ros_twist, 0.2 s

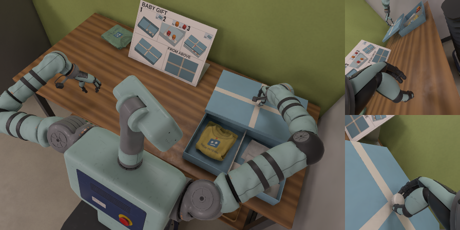R 671 -264 134, 2 -1 -100, 95 32 2, 24, tips 13 21 104, 19 58 105, 4 58 105. L 339 416 103, 0 0 -100, -66 75 0, 32, tips 13 -17 105, 18 -62 106, 3 -62 105. Base. Camera -125 -200 994, 51 22 -83, 49 -87 7

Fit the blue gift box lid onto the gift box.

right_twist: {linear: {x: -0.092, y: -0.005, z: 0.001}, angular: {x: -0.01, y: -0.02, z: -0.05}}
right_gripper: {position: 0.010}
right_thumb: {thumb_x: 0.000, thumb_y: 0.000, thumb_z: 0.000}
right_index: {index_x: 0.000, index_y: 0.000, index_z: 0.000}
right_middle: {middle_x: 0.000, middle_y: 0.000, middle_z: 0.000}
left_twist: {linear: {x: 0.000, y: -0.002, z: 0.001}, angular: {x: 0.00, y: 0.00, z: 0.00}}
left_gripper: {position: 0.032}
left_thumb: {thumb_x: 0.000, thumb_y: 0.000, thumb_z: 0.000}
left_index: {index_x: 0.000, index_y: 0.000, index_z: 0.000}
left_middle: {middle_x: 0.000, middle_y: 0.000, middle_z: 0.000}
cmd_vel: {linear: {x: 0.000, y: 0.000}, angular: {z: 0.00}}
